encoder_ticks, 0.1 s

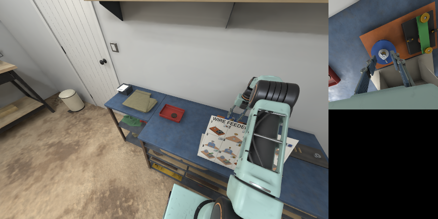R joints 5 59 -10 58 10 63 -6, 676 -113 930, 0 0 -100, -16 -99 0, 50. Torso joints 405. Base. Camera -5 165 1543, 65 26 -71, 37 -93 0
2106,2723,1931,2704,2163,2770,1984,50,405,0,0,2048

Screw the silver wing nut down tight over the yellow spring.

2135,2717,1994,2709,2098,2761,1704,50,405,0,0,2048
